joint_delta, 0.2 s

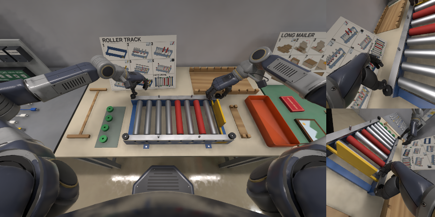R joints 56 91 -98 69 129 -79 -86, 494 -287 86, -2 -3 -100, -5 100 -3, 44, tips 14 19 124, 24 78 126, 7 79 125, -10 40 66, -21 39 60. L joints 48 90 -97 93 88 -45 0, 538 124 94, 2 -1 -100, -70 71 -2, 43, tips 12 -20 124, 24 -78 126, 6 -78 125, -10 -40 66, -22 -39 60. Torso joints 512. Base. Head 0 56. Camera 106 -5 561, 56 0 -83, 0 -100 0

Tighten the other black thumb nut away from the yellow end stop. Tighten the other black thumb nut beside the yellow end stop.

R494500502502502504499484t492521494m499500500r500500500l499500500 L509500498508499497503530t508530498i500500500m500500500r500500500l501500499 B500500500 E500500
